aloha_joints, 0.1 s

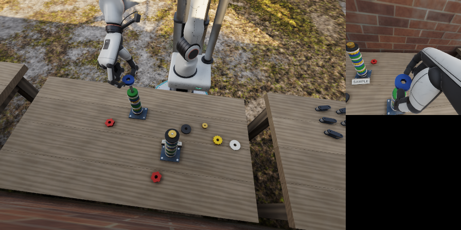R joints 55 -11 110 22 73 -56, 457 -251 289, 18 38 -91, 91 -42 0, 28, tips 23 33 157, 23 100 159, 9 64 89, -14 60 80, -31 60 73. Torso joints 357. Base. Camera 922 -24 853, -49 -2 -87, -11 99 4
[0.952, -0.194, 1.924, 0.381, 1.276, -0.969, 0.20, 0.023, 0.033, 0.157, 0.023, 0.100, 0.159, 0.009, 0.064, 0.089, -0.014, 0.060, 0.080, -0.031, 0.060, 0.073, 0.357, 0.000, 0.000, 0.000]

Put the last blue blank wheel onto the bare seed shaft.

[0.950, -0.193, 1.935, 0.389, 1.271, -0.983, 0.09, 0.023, 0.041, 0.156, 0.024, 0.093, 0.157, 0.009, 0.064, 0.089, -0.014, 0.061, 0.079, -0.031, 0.060, 0.073, 0.357, 0.000, 0.000, 0.000]
